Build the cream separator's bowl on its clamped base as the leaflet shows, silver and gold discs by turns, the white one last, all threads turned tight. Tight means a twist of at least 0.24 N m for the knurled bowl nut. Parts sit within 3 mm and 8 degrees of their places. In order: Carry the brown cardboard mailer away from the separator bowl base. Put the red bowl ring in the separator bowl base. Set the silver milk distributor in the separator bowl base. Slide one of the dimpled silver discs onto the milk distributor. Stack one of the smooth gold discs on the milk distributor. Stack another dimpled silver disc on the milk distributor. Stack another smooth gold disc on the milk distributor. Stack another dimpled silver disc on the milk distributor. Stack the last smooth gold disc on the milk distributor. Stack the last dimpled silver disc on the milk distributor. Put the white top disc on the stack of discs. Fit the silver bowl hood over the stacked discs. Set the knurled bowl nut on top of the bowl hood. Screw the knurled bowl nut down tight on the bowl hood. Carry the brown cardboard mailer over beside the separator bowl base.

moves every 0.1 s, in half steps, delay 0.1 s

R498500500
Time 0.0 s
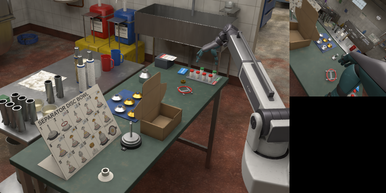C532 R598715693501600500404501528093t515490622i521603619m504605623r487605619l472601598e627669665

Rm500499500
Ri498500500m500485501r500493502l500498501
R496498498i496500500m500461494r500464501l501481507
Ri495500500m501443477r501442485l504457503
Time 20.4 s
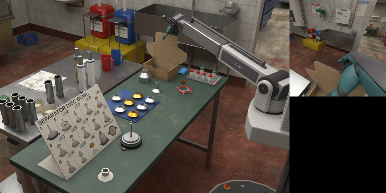C532 R544711795456587523546500589093t515490622i522603619m504605623r487605619l472601599e571673737

R500466500
R500448498
R500440496
R501440488500498500500
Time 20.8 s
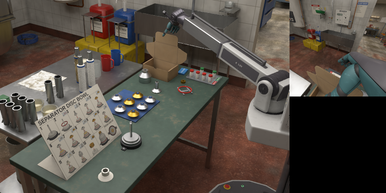C532 R544704795456587523546500589093t515490622i522603619m504605623r487606619l472601599e571667737

R511456461500488498500
R521478431500478498500
R526494412500472498500
R527504404500470498500
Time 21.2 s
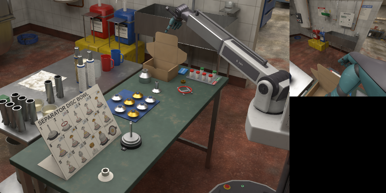C532 R547695786455587519539500592093t515490622i522603619m504605623r487606619l472601599e575659730

R529516406500470496500
R530530410500472496500
R530540418500470498500
R527548430498466498500
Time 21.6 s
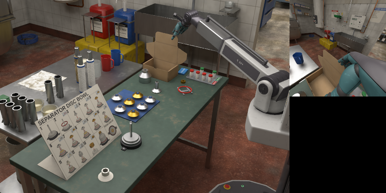C532 R554699763453588509515498599093t515490622i522603619m504605623r487606619l472601599e588663713

R524554438498464496500
R526560442500464496500
R528570440500464496500
R528574442498464496500
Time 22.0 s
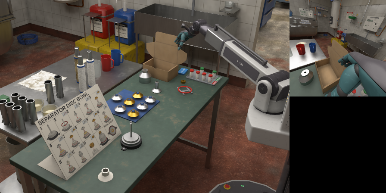C532 R560712749455589497489498599093t515490622i522603619m504605623r487606619l472601599e600673704

R528578442498464496500
R528580442500464496500
R528580440500464496500
R528578442500466496500
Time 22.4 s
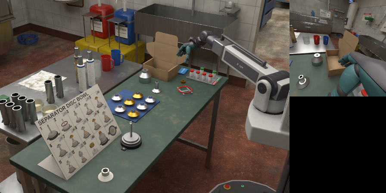C532 R566729735460590485462498593093t515490622i522603619m504605623r487606619l472601599e611686697

R526574446500468496500
R524568450498470496500
R519554459498476498500
R512536473500482498500
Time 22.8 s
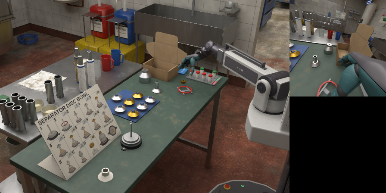C532 R572745723466591476442500581093t515490622i522603619m504605623r487606619l472601599e618699692

R505520486
hold
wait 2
Ri499500500m500499500
Ri498500500m500488501r500493502l500499500
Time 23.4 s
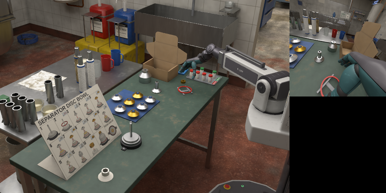C532 R574748720468591475437500578093t515490622i522603619m504605623r487606619l472601599e620703691

Ri496500500m500459493r500470502l501484506
Ri495500499m501445480r502441486l505457503
Rm502450469r504438464l508440484
Rm502473475r503459459l507452470
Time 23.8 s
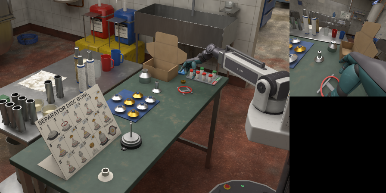C532 R574748720469591475437500578074t515490622i517603619m504556612r488559615l475571605e620703691

Rm501489486l505474471
Rm501495492l502494486
Rm500497494r501499496l502499497
R498512500l501499498
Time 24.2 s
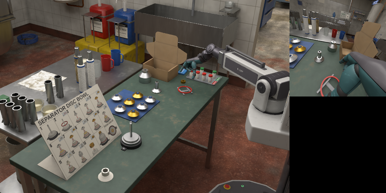C532 R574748720469591475437500578064t515490622i516603619m506537590r491532580l480534574e620703691

R498532500l502499498
R498552502m500500499l502499497
R498562504
R498560502
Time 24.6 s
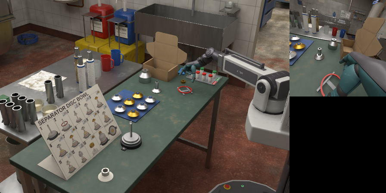C532 R573754720468591475437500578064t515490622i516603619m506536587r492531578l481532573e620708691

R498548502
R498530500
R498512500
hold
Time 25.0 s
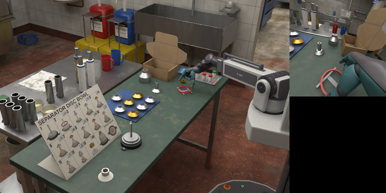C532 R573765720468591475437500578064t515490622i516603619m506536587r492531578l482532571e620716692

hold
R498524502500510500500
R498546502500518500500
R498546502
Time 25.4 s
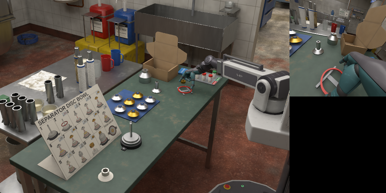C532 R573768720467591476441500581064t515490622i516603619m506536587r492531578l482532571e620718691

R498536500500504500500
R498526500
R498522500
hold
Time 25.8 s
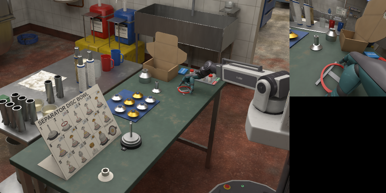C532 R573776720466591477444500583064t515490622i516603619m506536587r492531578l482532571e619725690

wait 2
Rt500504500i500497501
Rt500505500i500496501
Rt500505500i500496501
Rt500505500
Rt500504501m500500499r499500499l500500499
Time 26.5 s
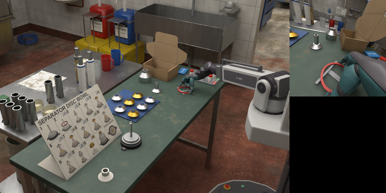C532 R573777720466591477444500583059t515494622i516601619m506536587r492531578l482532571e619726690

Rt500509501i500492502m500499496r500499496l501500497
Rt500513501i500487503m501498496l502499496
Rt500513501m501498496r500499496l502499496
R492490493t500513501i500487503m500498496r500499496l502499496
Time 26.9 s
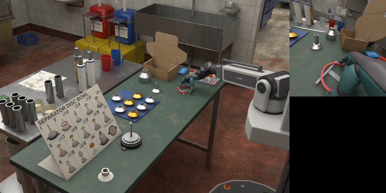C532 R573777720466591477444500583056t515496622i516601619m506536584r492531576l482532569e619726690

R481468479m500498496r500499496l502499496
R465456457498494500500m500499496r500499496l501500496
R446458440498484500500m500499496r500499496l501500496
R433464431500478500500m500499496r500499496l501500497
